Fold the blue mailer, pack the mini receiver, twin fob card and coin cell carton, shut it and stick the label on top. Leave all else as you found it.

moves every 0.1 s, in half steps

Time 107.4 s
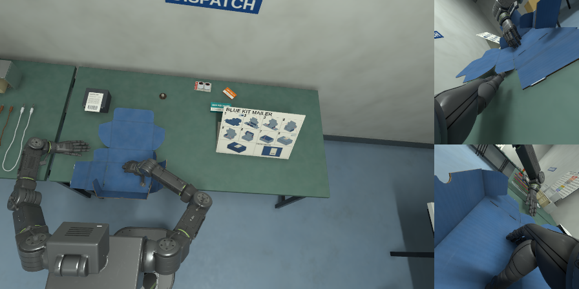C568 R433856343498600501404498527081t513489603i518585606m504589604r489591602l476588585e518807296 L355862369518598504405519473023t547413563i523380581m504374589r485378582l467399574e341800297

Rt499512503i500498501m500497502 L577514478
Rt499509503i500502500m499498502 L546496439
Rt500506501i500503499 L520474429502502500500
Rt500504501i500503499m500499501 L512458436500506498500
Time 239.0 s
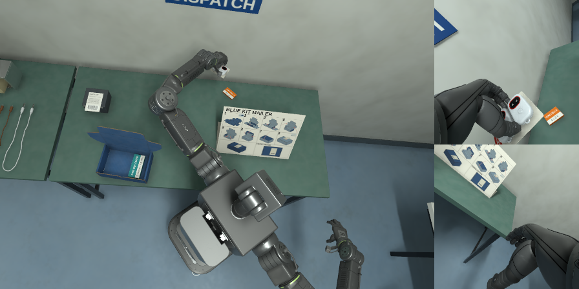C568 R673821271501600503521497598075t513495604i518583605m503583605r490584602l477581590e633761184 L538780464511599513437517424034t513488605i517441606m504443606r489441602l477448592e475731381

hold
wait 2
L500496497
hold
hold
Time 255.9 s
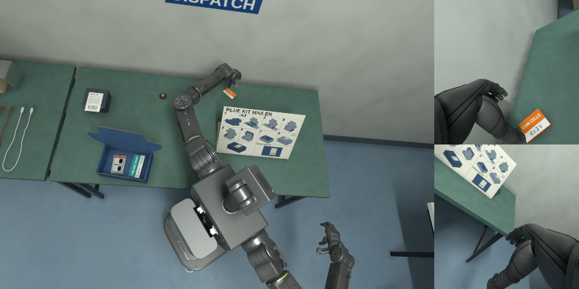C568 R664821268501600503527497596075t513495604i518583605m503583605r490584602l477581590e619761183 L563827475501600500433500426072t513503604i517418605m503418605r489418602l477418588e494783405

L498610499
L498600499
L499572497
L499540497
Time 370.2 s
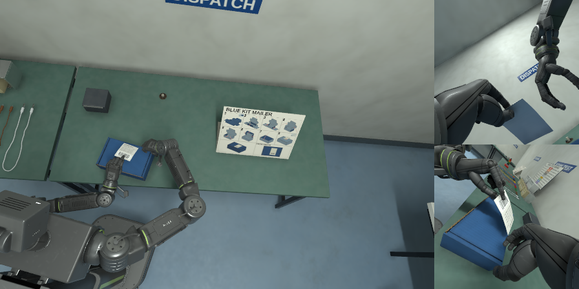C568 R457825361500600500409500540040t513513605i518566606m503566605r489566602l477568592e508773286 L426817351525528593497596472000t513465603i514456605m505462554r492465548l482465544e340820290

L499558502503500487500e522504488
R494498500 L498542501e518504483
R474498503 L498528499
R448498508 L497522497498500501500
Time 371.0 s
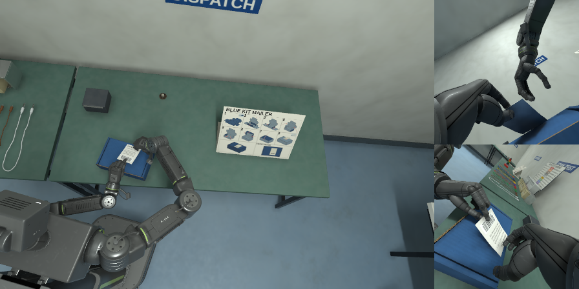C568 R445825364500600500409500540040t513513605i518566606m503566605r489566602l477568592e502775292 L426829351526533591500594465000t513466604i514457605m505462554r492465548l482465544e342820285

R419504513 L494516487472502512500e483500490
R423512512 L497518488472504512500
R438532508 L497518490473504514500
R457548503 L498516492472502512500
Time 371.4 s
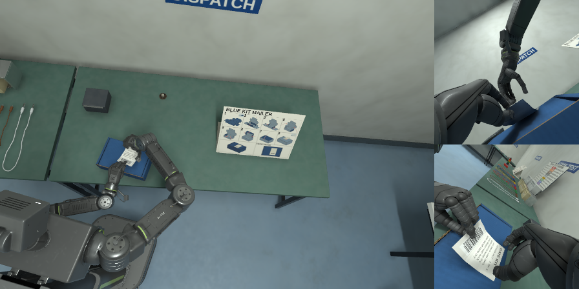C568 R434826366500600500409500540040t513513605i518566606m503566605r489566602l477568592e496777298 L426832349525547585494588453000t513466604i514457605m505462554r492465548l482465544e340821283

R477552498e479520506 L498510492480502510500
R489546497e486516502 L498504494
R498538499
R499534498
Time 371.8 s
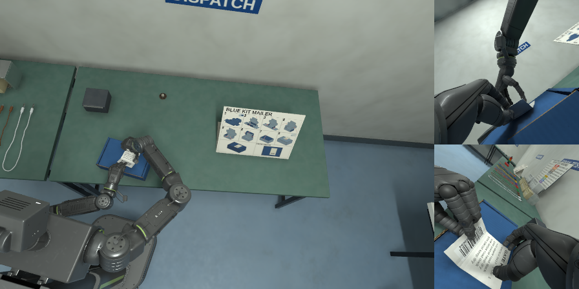C568 R430834366500600500409500540040t513513605i518566606m503566605r489566602l477568592e493780298 L426834348523557579490582444000t513466604i514457605m505462554r492465548l482465544e339821281

R498522499
hold
hold
R499504498500500500500
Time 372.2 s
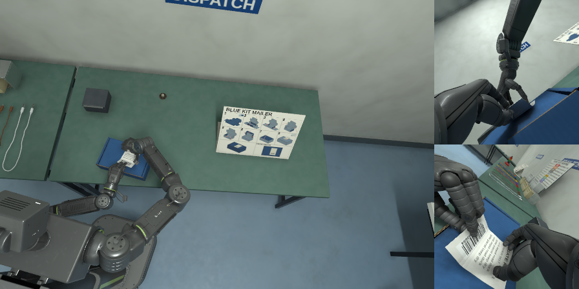C568 R430837366500600500409500540039t512513605i518565605m503565605r489566602l477568592e492781298 L426834348523557579489582444000t513466604i514457605m505462554r492465548l482465544e339821281

hold
hold
hold
Ri499500500m500500501 Lt501497499i501503499
Lt499500500i500501500
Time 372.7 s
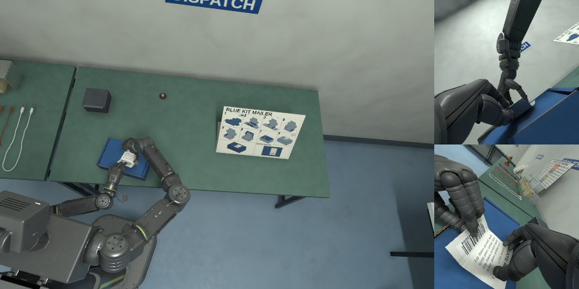C568 R430837366500600500409499540039t513513604i518565605m503565605r489566602l477568592e492781298 L425834348523557579489582444000t513466604i514457605m505462554r492465548l482465544e339821281

Lt500501500i500499500
Lt500502500i500498500
Rm501501501 Lt500503500i500498500
Lt500503500i499497500
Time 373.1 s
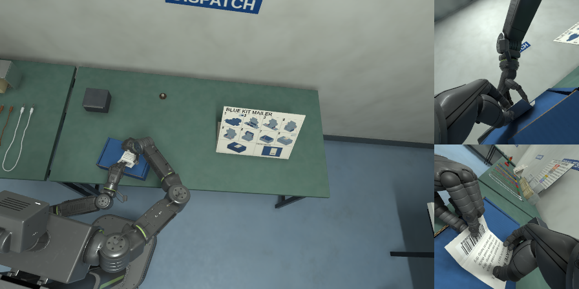C568 R430837366500600501409499540040t513513604i517565605m503565605r489566602l477568592e492781298 L426834348523557579489582444000t512468604i514455605m505462554r492465548l482465544e339821281

Lt500511500i498490500m500500502r500500502l500501502
Ri501501500 Lt501513500i499490500l500501503
Lt500513500i499491500m500502504r500501505l500500503
Rm500502501 Lt501509500m500500503l500500502
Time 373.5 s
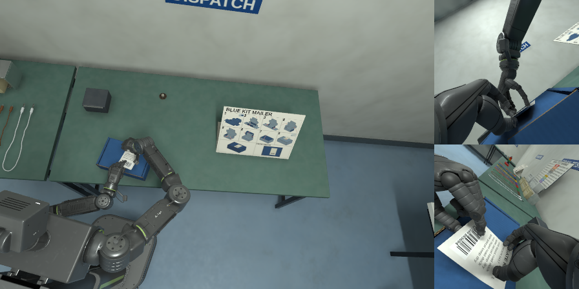C568 R430837366499600501409499541040t513513605i518566605m504565605r489566602l477568592e492781298 L425834348523557579489582444014t512481604i513445605m505464557r492465552l482466547e339821281

Lm500500502r500501504
Ri500499500 Lm500500502l500500501
Lt501500500m500500502l501501502
Rt499500500m499502501 Lt500497500
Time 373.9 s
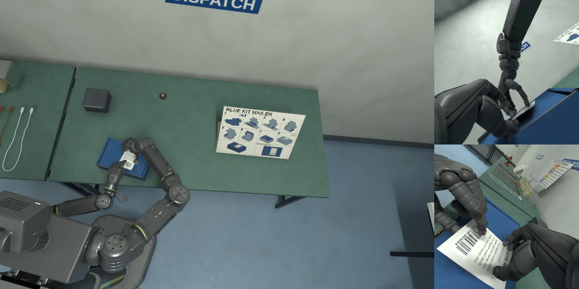C568 R430837366500600501409499541040t513513604i518565605m504565605r489566602l477568592e492781298 L426834348523557579489582444018t513484604i513443605m505463560r492466555l482467549e339821281

L496500493t500495500m500500502
L494500479t500495500
L491500465m500500502l500500501
L489500457
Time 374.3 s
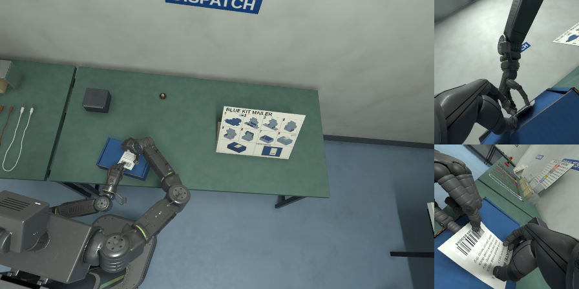C568 R430837366499600500409499540040t512513604i518565605m503565605r489566602l477568592e492781298 L425834345523557579489582444013t513479604i513443605m505464561r492466555l482467550e338821280

R499504498 L488500456
Rm500503502 L488500456
R499494498 L474494464
R499478498 L449482478
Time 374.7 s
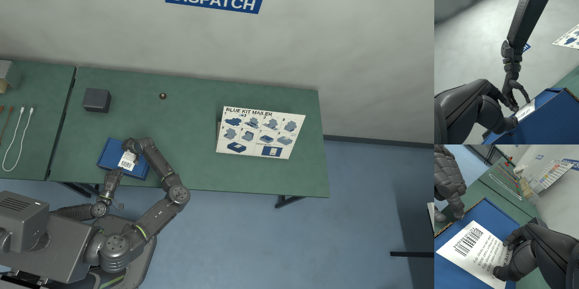C568 R430837366499600500409499540040t512513604i518565605m503565606r489566602l477568592e492781298 L423834338523557579489582444012t513478604i513443605m506463562r492466555l482467550e335821276

R496472478 L425470491e426486495
R490476440m500500499 L411464499e413480500
R488492424m500498499 L405460500e409474501
R490508440t501500500m500498499 L405460500e409468501
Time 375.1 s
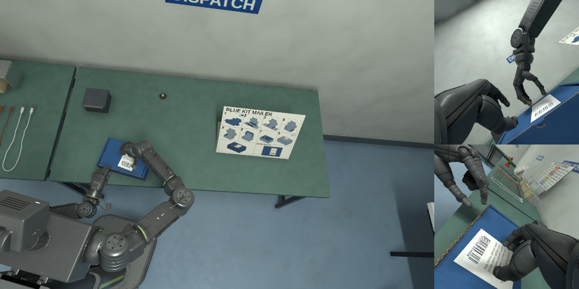C568 R429834358500600501409500541040t512513604i518565605m503567606r489566602l477568592e497780295 L408828338524558578489582443012t513478604i513443605m506463562r492466555l482467550e322818275

R496518468 L405460500e410462503
R497526488 L406462504
R499514496 L421468505
R499488498 L449478501
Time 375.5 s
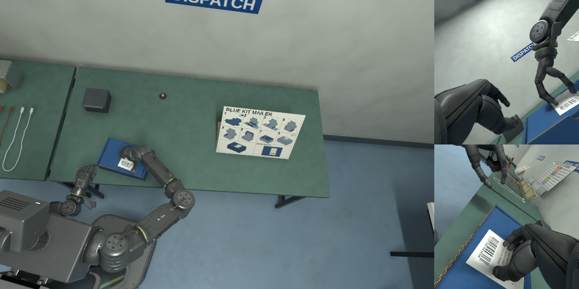C568 R428837356500600500409500540040t513513604i518565605m503566606r489566602l477568592e498782292 L394822338524557578489582443012t513478604i513443605m506463562r492466555l482467550e307811275

R494472479
R483476444
R478492431
R484508446
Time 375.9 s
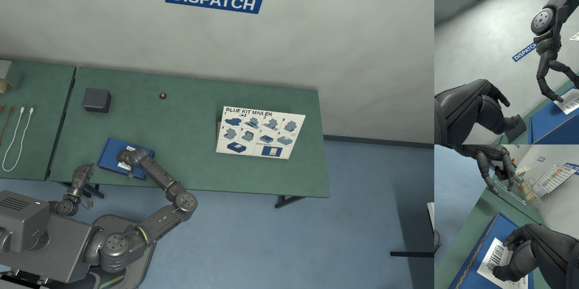C568 R426834349500600500409500541040t513513604i518565605m503566606r489566602l477568592e500781290 L392821338523557579489582444012t513478604i513443605m506463562r492466555l482467550e305810275

R491518473
R497524490 L500500500
R499522496
R499514498
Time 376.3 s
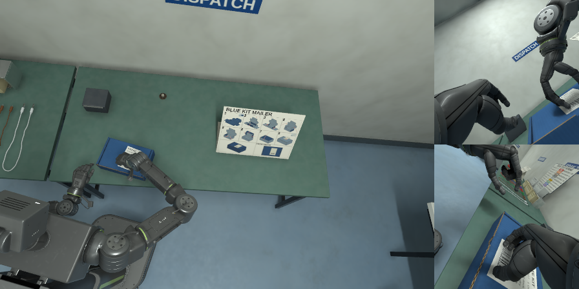C568 R426838347500600500409500540040t513513604i518565605m503566606r489566602l477568592e500783288 L392821338523557579489582444012t513478604i513443605m506463562r492466555l482467550e305810275

hold
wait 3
R499506498
R499510498
Rm501500500
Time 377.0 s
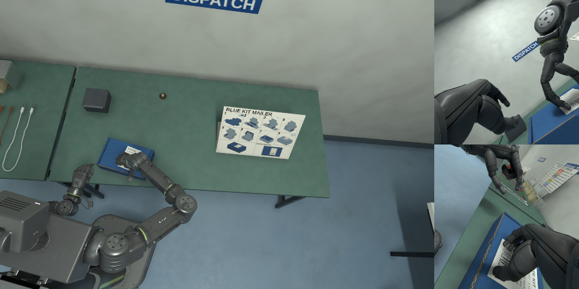C568 R425838347499600501409499540040t513513604i518565605m503565605r489566602l477568592e500783288 L392821338523557579489582444012t513478604i513443605m506463562r492466555l482467550e305810275

R501506498
R501492498t500501500m501501500
R503478503i500501500
R513474534t499500500
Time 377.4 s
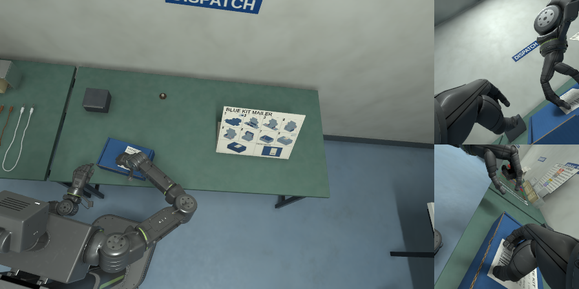C568 R425837347500600500409500540040t513513604i518565605m504565605r489566602l477568592e500783288 L392821338523557579489582444012t513478604i513443605m506463562r492466555l482467550e305810275

R521482565m499500500e485482535
R520498561
R510512539
R504518515
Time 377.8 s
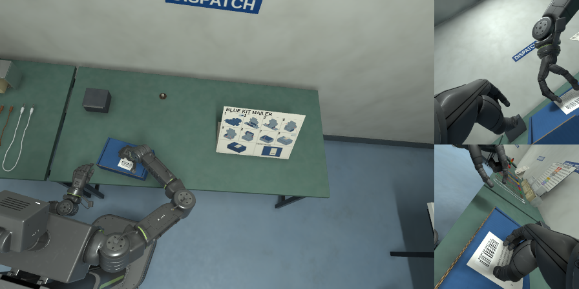C568 R428836355500600500408500540040t512513604i518566605m503566605r489566602l477568592e498781293 L392821338523557579489582444012t513478604i513443605m506463562r492466555l482467550e305810275

R501520502
R501516498i500499500
R501506498
R501492498t501500500
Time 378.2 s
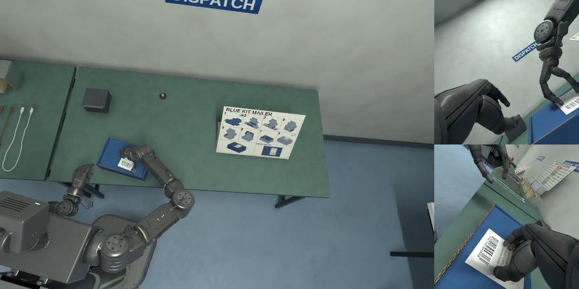C568 R428838356500600500409500540040t512513604i518566605m503565605r489566602l477568592e497782293 L392821338523557579489582444012t513478604i513443605m506463562r492466555l482467550e305810275

R503478503m501500501
R511476534
R519484563
R518500561
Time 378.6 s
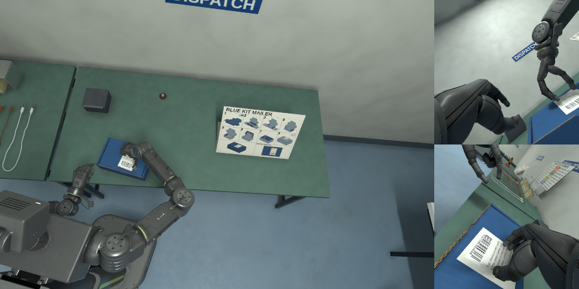C568 R430835361500600500409500540040t513513604i518565605m504566606r489566602l477568592e496780295 L392821338523557579489582444012t513478604i513443605m506463562r492466555l482467550e305810275

R512512538
R506518515m499500500
R501520502
R501514498
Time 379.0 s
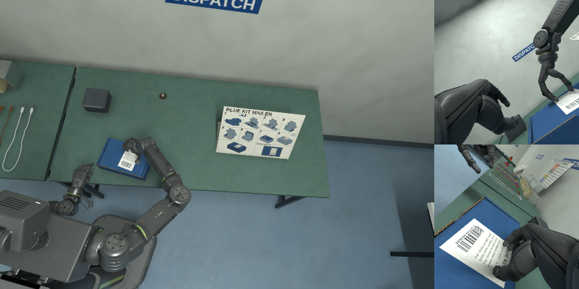C568 R431837366499600500408499540039t513513604i518565605m504565605r489566602l477568592e493781297 L392821338523557579490582444012t513478604i513443605m506463562r492466555l482467550e305810275

hold
hold
hold
R503488497502508506500i500501500 L480496510499502502500t499507500i500493500
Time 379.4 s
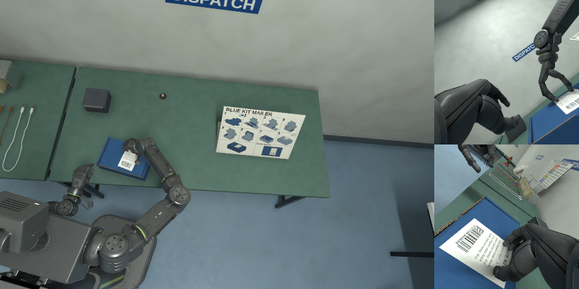C568 R431837366499600501408499540039t513513604i518565605m503565605r489566602l477568592e493781297 L392821338523557579490582444012t513478604i513443605m506463562r492466555l482467550e305810275

R509470494506516513500t500497501i499504500m500504501r500503500l500502500 L461492517495506503500t499513500i500487500
R538456480508522516500t500490500i499509500m500510500r500508500l500508499 L445488525493508506500t500517500i500483500
R568454461510524514500t500486500i500513500m500514500r500513500l499512498e576480426 L438486525493510506500t500518500i500482500
R594458448509526512500t500488500i500512500m500512500r500512500l499511497e585472407 L438484525493510506500
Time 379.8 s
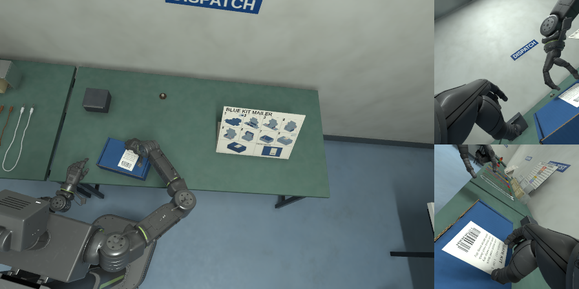C568 R436832364493600505413491549056t513505605i517573606m503574606r489573602l477576591e500780291 L385820342525560576485580442037t513495604i512426605m505463562r492466555l482467550e296804278

R606462441509526512500l500506498 L438484525493510506500
R610464440507526513500 L439484527493508506500t500503500
R610464440507526513500 L437484529493508506500
R610464440507526511500 L437486529493508506500
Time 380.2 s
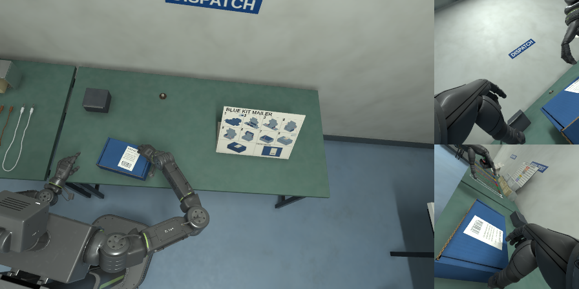C568 R453826355487599511422483561070t513498605i517581605m503581606r489581602l477581589e513775273 L375818346527564572479577439048t513502604i513420605m505463562r492466555l482467550e286792284

R610464440507526511500 L441486526495510505500
R610464440507526511500 L457490518497506505500
R605466443507524511500
R576476459506518507500
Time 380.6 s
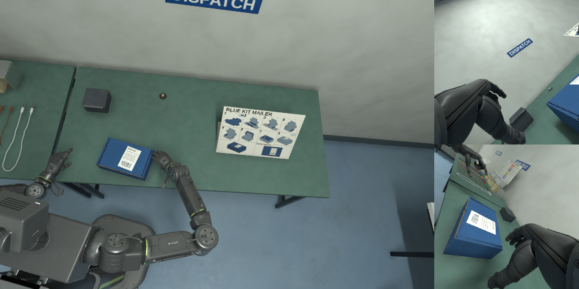C568 R468821347484597517432477569070t513498605i517581605m503581606r489581602l477581589e520767256 L367816350529566569475575438048t513502604i513420605m505463562r492466555l482467550e279780288

R543486476 L496498499
hold
hold
hold
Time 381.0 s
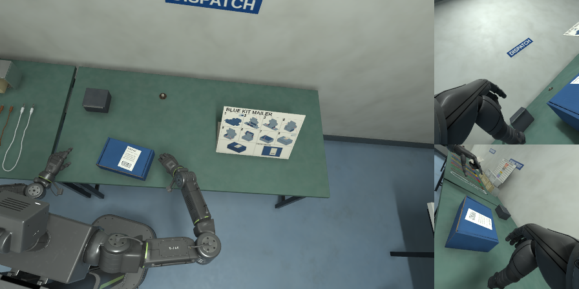C568 R476819343483596520437474573070t513498605i517581605m503581606r489581602l477581589e522764251 L367816350528567569475575438048t513502604i513420605m505463562r492466555l482467550e279780288

hold
hold
hold
hold
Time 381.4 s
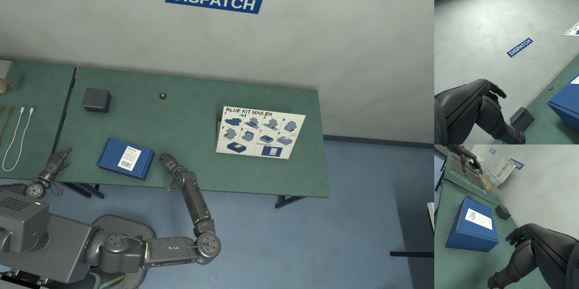C568 R476819343483597520437474573070t513498605i517581605m503581606r489581602l477581589e522764251 L367816350528567569475575438048t513502604i513420605m505463562r492466555l482467550e279780288

hold
hold
hold
hold
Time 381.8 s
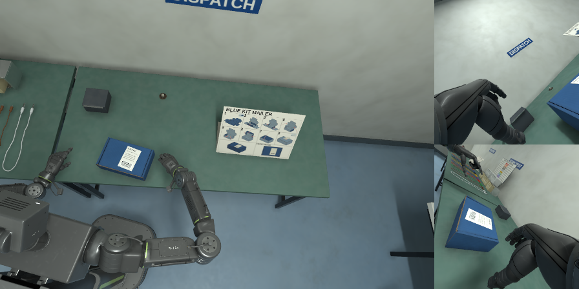C568 R476819343483597520437474573070t513498605i517581605m503581606r489581602l477581589e522764251 L367816350528567569475575438048t513502604i513420605m505463562r492466555l482467550e279780288

done
